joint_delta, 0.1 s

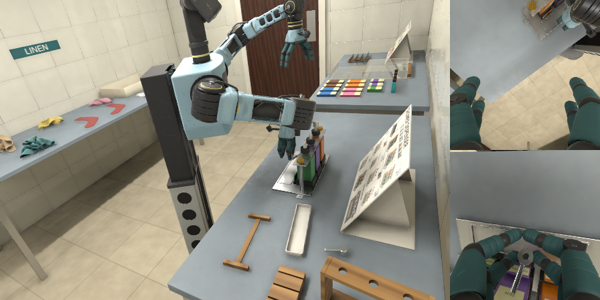R joints 71 -4 -102 83 -100 88 -155, 324 66 62, -14 -18 -97, 42 88 -22, 0, tips 18 -11 127, 19 5 124, -19 16 130, -19 -15 130. L joints 122 61 -97 102 -70 107 -116, 438 288 401, 0 0 -100, -93 -36 0, 112, tips 19 66 131, 19 -67 131, -19 -66 131, -19 66 131. Torso joints 755. Base. Camera 153 -1004 686, -7 89 -46, 99 -1 -17

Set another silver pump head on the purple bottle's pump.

R500500500500500500500514t500496502i500506503m500489496r500511496 L500500500500500500500499t500500500i500500500m500500500r500499500 B500500500
